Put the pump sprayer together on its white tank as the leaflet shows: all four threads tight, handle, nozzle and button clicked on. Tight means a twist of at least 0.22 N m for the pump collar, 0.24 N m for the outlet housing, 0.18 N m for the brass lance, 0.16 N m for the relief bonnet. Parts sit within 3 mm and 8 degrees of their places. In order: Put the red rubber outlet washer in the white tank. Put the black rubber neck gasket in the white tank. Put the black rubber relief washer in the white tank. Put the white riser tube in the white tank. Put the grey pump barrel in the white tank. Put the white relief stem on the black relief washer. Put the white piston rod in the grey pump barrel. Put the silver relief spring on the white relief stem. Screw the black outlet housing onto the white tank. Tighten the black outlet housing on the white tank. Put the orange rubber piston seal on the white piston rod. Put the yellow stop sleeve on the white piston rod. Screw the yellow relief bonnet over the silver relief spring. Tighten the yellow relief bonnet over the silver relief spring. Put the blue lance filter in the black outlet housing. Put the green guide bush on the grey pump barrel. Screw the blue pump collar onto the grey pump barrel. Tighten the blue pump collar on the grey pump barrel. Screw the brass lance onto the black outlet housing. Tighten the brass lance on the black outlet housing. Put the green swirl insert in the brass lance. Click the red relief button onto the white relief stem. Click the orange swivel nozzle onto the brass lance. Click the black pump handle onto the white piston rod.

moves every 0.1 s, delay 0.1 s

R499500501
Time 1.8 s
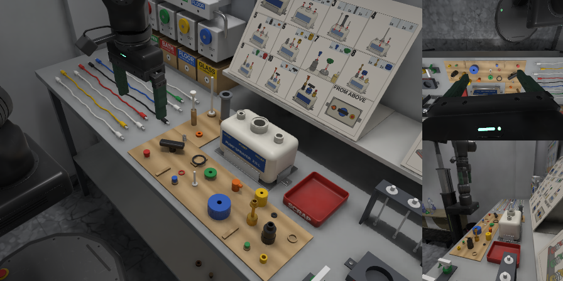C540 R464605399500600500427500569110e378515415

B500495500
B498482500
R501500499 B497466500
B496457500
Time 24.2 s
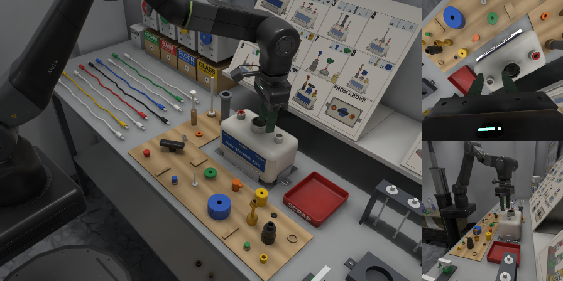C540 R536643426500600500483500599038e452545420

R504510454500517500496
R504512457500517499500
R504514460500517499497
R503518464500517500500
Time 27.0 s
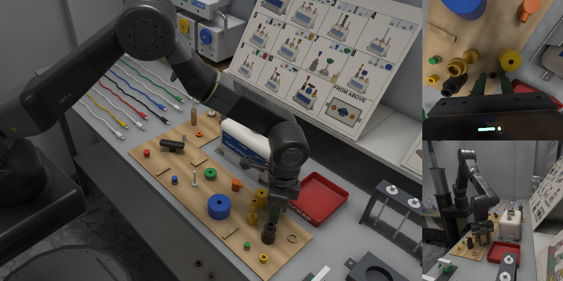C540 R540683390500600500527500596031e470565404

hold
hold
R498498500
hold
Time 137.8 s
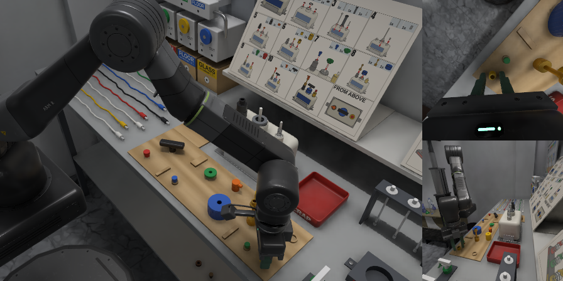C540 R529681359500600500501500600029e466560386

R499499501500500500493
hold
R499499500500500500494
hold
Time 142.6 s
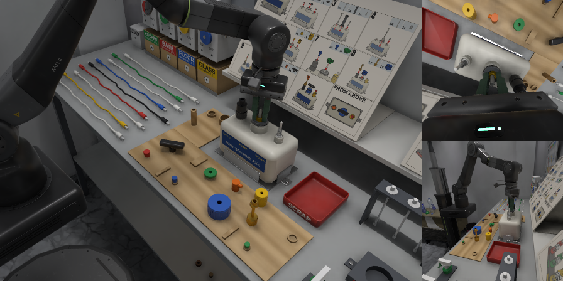C540 R533646443500600500406500534016e450547429

R499499500500500500514
R499499499500500500509
hold
hold
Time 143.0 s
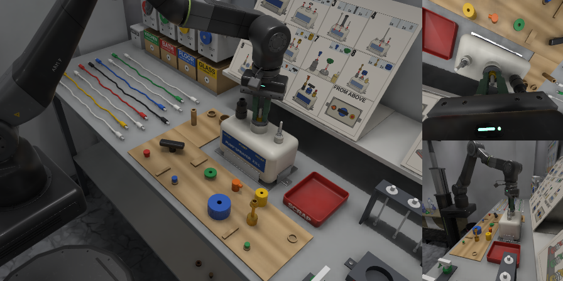C540 R533646443500600500406500534030e450547429

hold
hold
hold
hold
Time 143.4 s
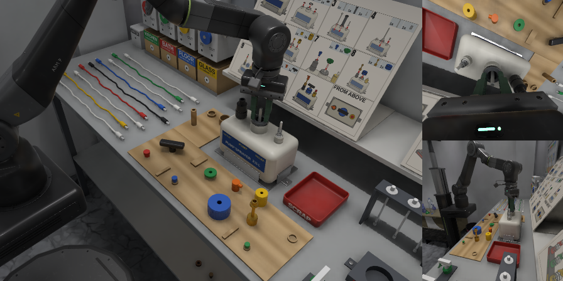C540 R533646443500600500406500534025e450547429

R499491495500494500504
R499484488500489500508
R498489476500486500500
R498502466500485500512
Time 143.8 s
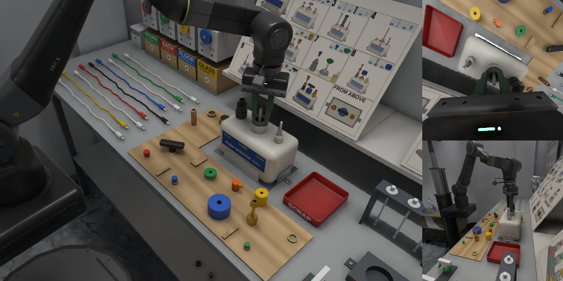C540 R533642438500600500402500521025e449545426

R499511459500484500500
R499514456500484500505
R498516455500484500500
R498517456500483499504
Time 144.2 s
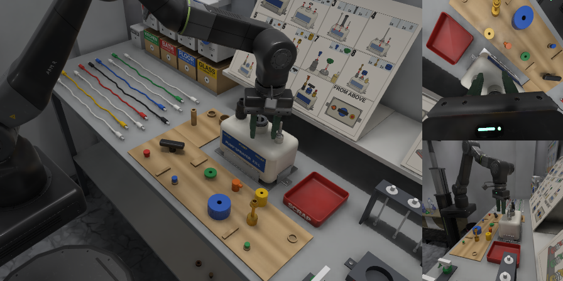C540 R533648420499600500400499497042e452545418

R499519460500483499500
R499523464500485500500
R499530472500489500500
R499535479499494499500
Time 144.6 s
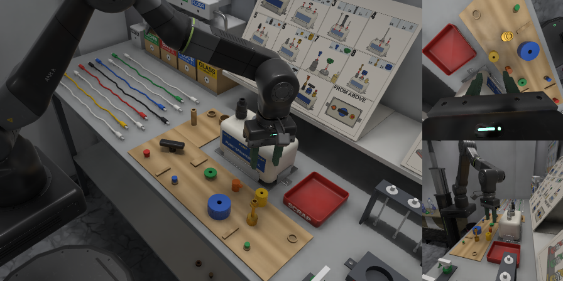C540 R533657406500600501403500477046e455547412

R498533487
R498526494500499500500
R498514499
R499504500
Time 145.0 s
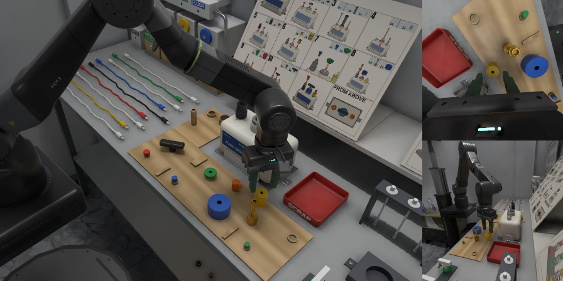C540 R532670401499600500404500473046e461553410

hold
hold
hold
hold
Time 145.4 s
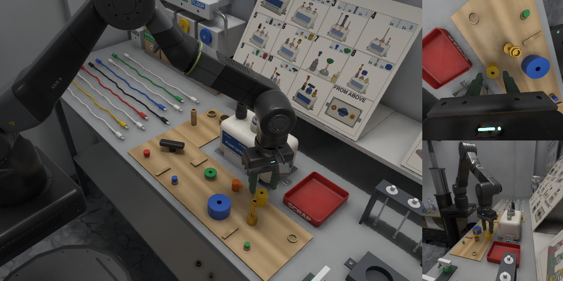C540 R532670401500600500404500473046e461553410

hold
R498511500
R498522500
R498523500
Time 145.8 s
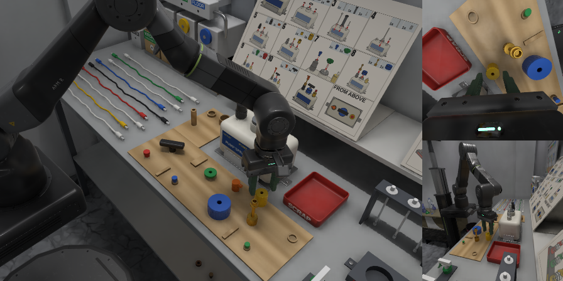C540 R532674401500600500404500473046e462554410

R499515500
R498506500500501499500
hold
hold
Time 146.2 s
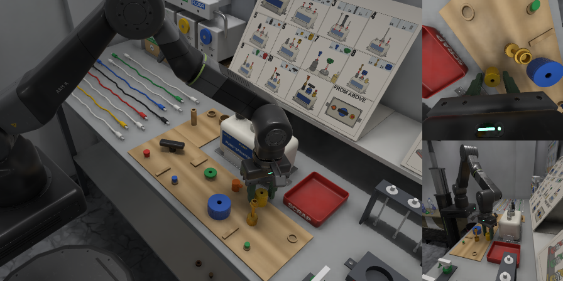C540 R532679401500600500403500474046e464558410

R499499500500500500493
hold
hold
hold
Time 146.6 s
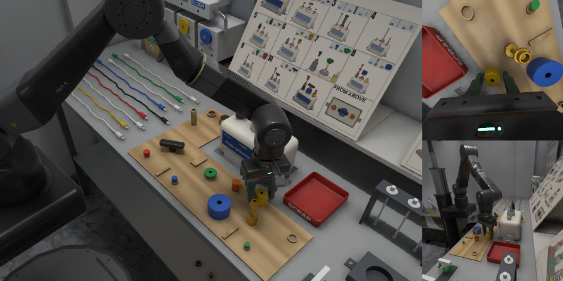C540 R532679401500600500403500474039e464558410

R499499500500500500493
hold
R499499500500500500493
hold
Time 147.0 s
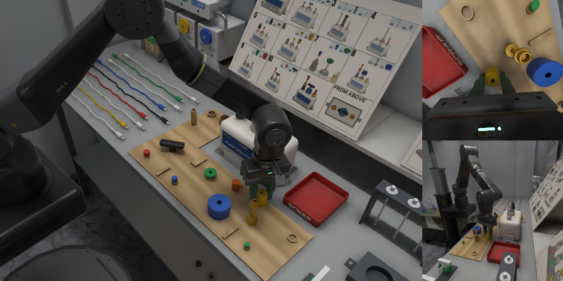C540 R532679401500600500403500474032e464558410

hold
hold
R499485500500494500500
R498470501500487500500
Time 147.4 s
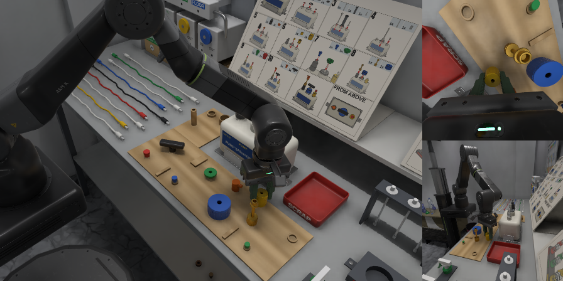C540 R532679401500600500404500473032e464558410

R495456503500481499500
R492452506500477500500
R491450510500475500500
R493452514500475500500
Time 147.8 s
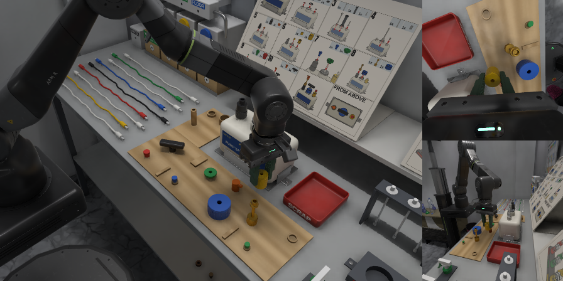C540 R530661403500600500416500446032e457548410

R500456519500475500500
R507460524500475500500
R515465530500475501500
R520468533500475500500
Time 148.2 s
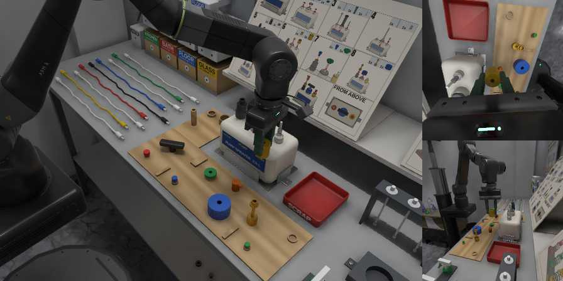C540 R533641413500600500445500417032e449542414

R523470534500475500500
R522471533500476500500
R518476528501481500500
R513482521501486500500
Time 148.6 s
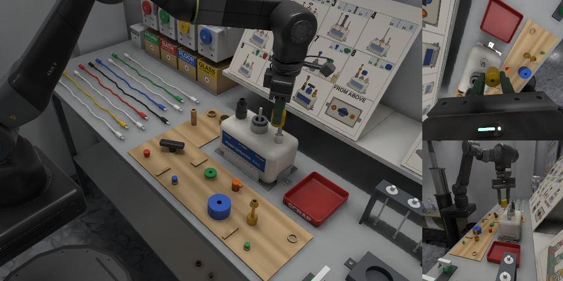C540 R542630426500600500473500404032e452545419

R507490510500492500500
hold
R499499500
hold
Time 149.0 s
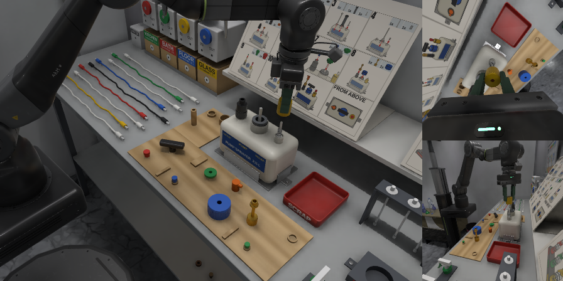C540 R545627430499600500483500401032e454548422

hold
hold
hold
R498509501
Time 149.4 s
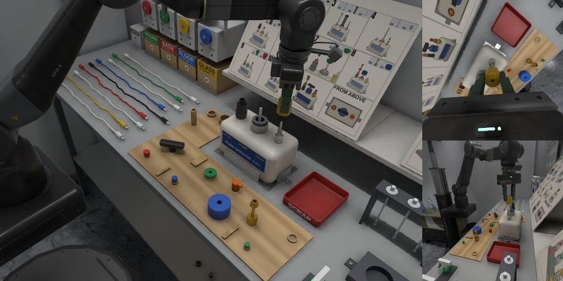C540 R545627430500600500483500402032e454548422

R498519501
R499523501
R499521500
R498521500
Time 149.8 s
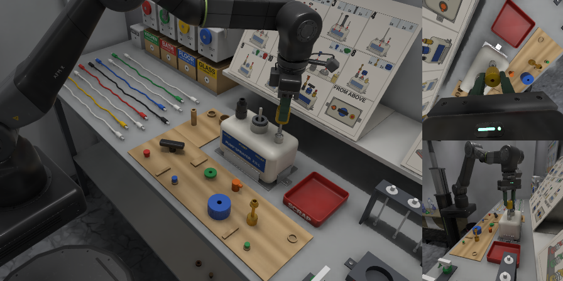C540 R545635430499600500483500402032e456550422

R498521500
R499515500
R499509500
R499507499
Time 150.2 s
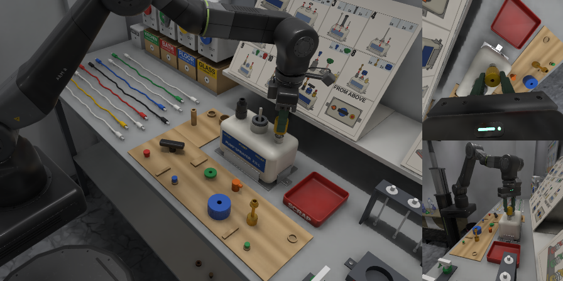C540 R545643430499600500483500402032e458552423

R498508500
R498507500
R499505500
R499505500
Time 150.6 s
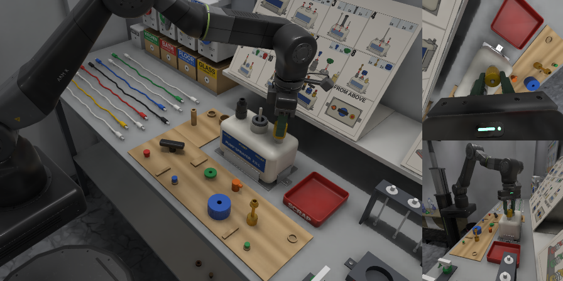C540 R544646430500600500483500402032e458553423

R499506500
hold
hold
R498501500500522499500
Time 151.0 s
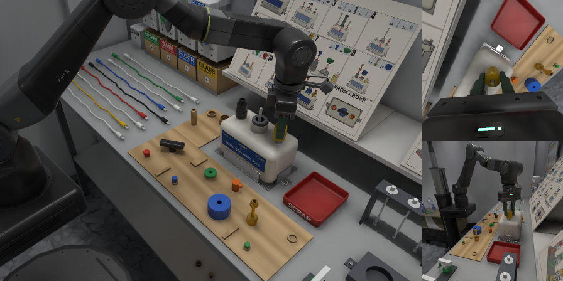C540 R545648430500600500483500402032e459554423

R498501500500544499500
R498501500500554500500
R498501500500555500500
R498501500500555500500
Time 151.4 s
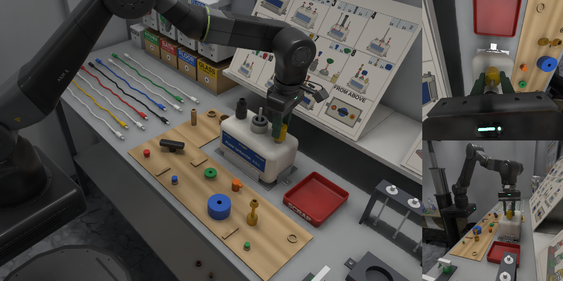C540 R545648430500600500430500429032e459554423

R498501500500555500500
R498501500500555500500
R498501500500555500500
R498501500500556500500
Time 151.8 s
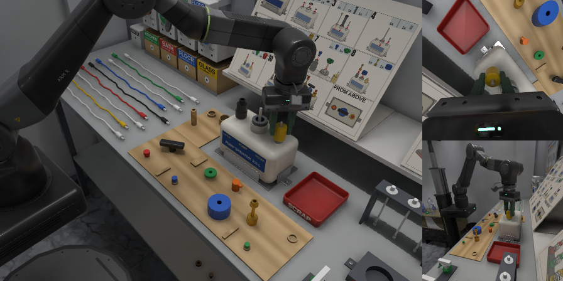C540 R545648430500600500401500511032e459554423

R498501500500556500500
R498501500500555500500
R498501500500555500500
R498501500500555500500
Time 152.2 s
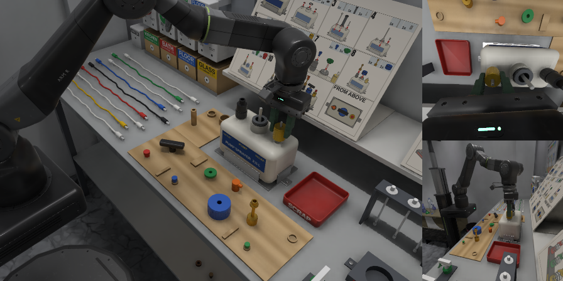C540 R545648430500600500439500579032e459554423

R498501500500555500500
R498501500500555501500
R498501500500555501500
R498501500500555500500
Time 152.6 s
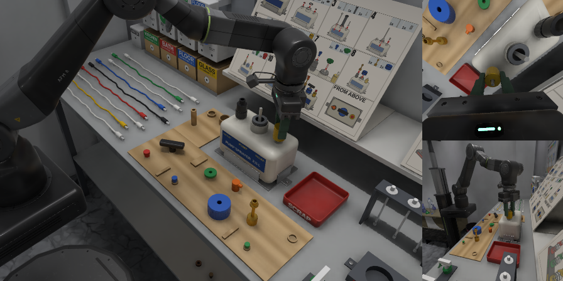C540 R545648430500600500514500599032e459554423

R498501500500555500500
R498501500500555501500
R498501500500556501500
R498501500500556500500
